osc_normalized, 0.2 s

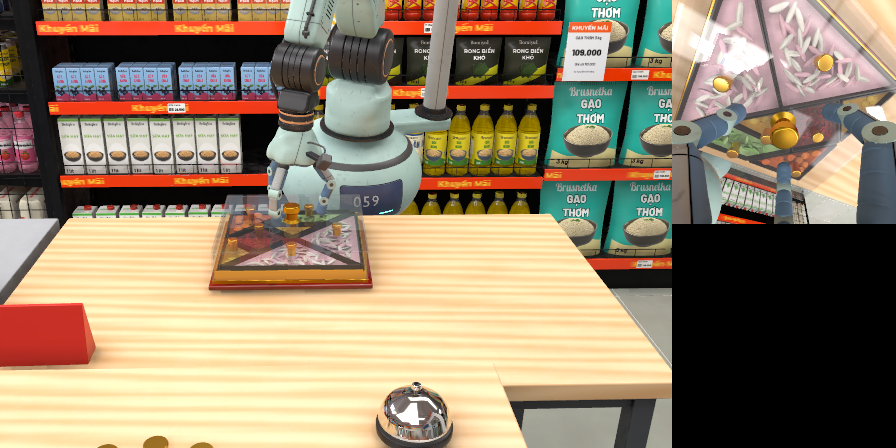R 279 -235 915, -3 -7 -100, -20 -98 7, 89, tips 0 -52 146, 46 26 147, -45 26 147. Base. Camera 1453 -523 1414, -87 28 -40, 30 95 0

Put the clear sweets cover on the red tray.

[-0.009, 0.002, 0.154, 0.000, 0.000, 0.000, -0.25, 0.000, 0.002, 0.006, 0.000, 0.000, 0.000, 0.000, 0.000, 0.000, 0.000, 0.000, 0.000]
